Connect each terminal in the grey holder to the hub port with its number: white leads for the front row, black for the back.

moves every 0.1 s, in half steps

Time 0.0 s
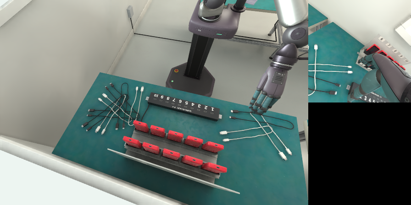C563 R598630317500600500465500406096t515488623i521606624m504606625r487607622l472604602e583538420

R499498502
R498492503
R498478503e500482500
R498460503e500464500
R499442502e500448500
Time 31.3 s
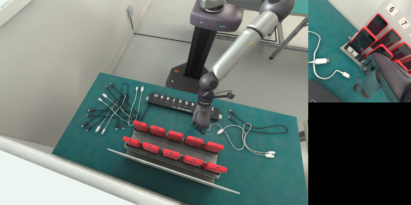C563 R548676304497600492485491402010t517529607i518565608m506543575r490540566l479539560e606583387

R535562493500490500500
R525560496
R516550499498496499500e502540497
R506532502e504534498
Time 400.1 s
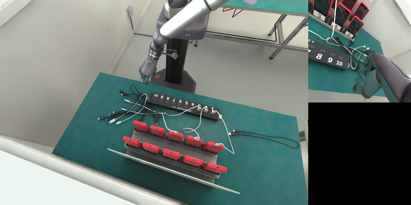C563 R481665370492600498448494415011t518528607i517565607m506543574r490541566l479539559e563554387

R398526537496446499500
R400528535495446496500
R404532533495446494500
R409532532494446491500e321584446
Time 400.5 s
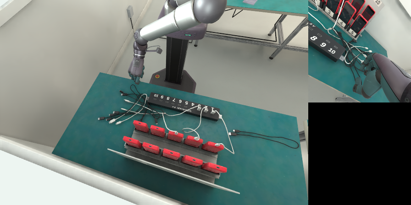C563 R466669374494600495474494404011t518528607i517565607m506543574r490541566l479539559e539568372

R416536530494448491500
R421548529496452489500
R432556525496460489500
R451548519496474492500
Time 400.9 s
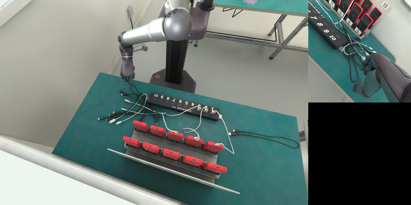C563 R455676378501600492498492400011t518528607i517565607m506543574r490541566l479539559e515580367

R472530511498486496500
R488512506498494499500
hold
hold
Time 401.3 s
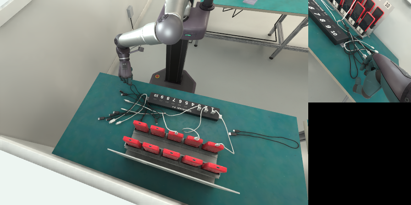C563 R452679379503600492502492400011t518528607i517565607m506543574r490541566l479539559e507584367

hold
R500526503
R502552504499502502500e490540497
R502564504
R502558504
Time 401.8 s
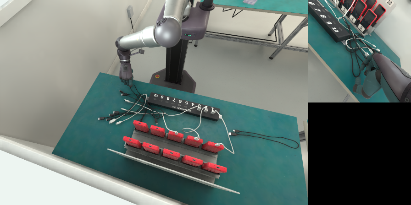C563 R453685379502600491501491400011t518528607i517565607m506543574r490541566l479539559e506588367

R500538503
R500520503
hold
Rt500505500i501496500
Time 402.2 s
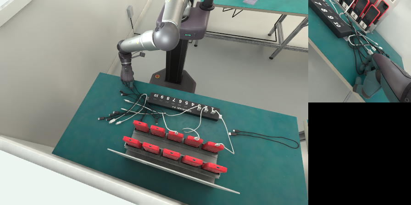C563 R453689379502600491501491400010t518529606i517565607m506543574r490541566l479539559e505592367

hold
Ri500495501
Ri500495501
Ri500495500
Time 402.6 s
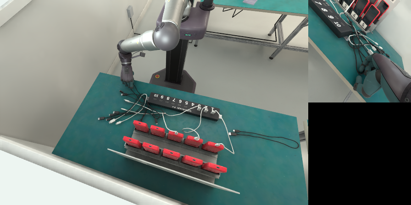C563 R453689379502600491501491400004t517532606i518560608m506543574r490541566l479539559e505592367

Rt500502501i501494500
Rt500503501i501494500
Rt500504501i501494500
Ri500494499
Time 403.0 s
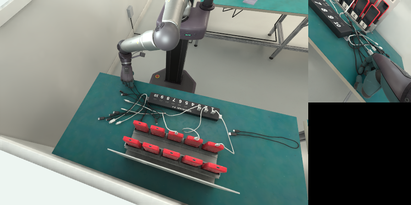C563 R453689379502600491501491400000t517535606i519554609m506543574r490541566l479539559e505592367

Rt500504500i500495498
Ri501495498
Rt500503500
Rt500504500
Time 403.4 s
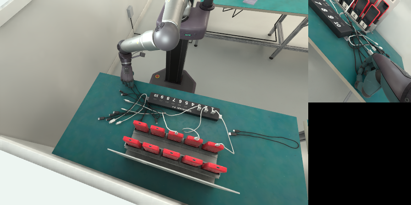C563 R453689379502600491501491400000t517537606i520550608m506543574r490541566l479539559e505592367

Ri500499499
Rt500501500
Rt501504498i501495497m500500499r500500499l500500499
Rt501507496i502492495m500500497r500500497l500500498
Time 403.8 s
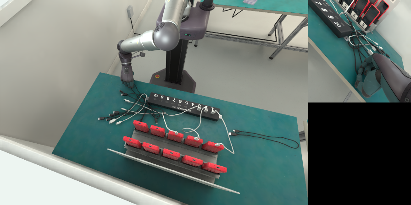C563 R453689379502600491501491400000t517537606i520551608m506543574r490541566l479539559e505592367

Rt501510495i502490494l500500497
Ri502491494m500500497r500500497
Rm500500497r500500497l501501497
Rm500500497
